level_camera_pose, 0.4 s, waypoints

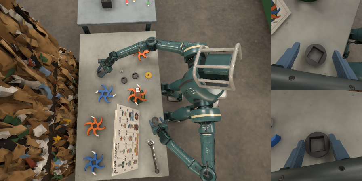R -283 1312 497, -62 68 -39, -54 0 84, 52. L 160 1285 112, -20 74 64, 95 -1 30, 72. Base. Camera 1332, 1 97 26, 100 -1 0
R429828374438568461446500584052 L540821278480574564595499530072 B500500500

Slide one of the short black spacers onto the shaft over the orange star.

R435812371442568455439500579042
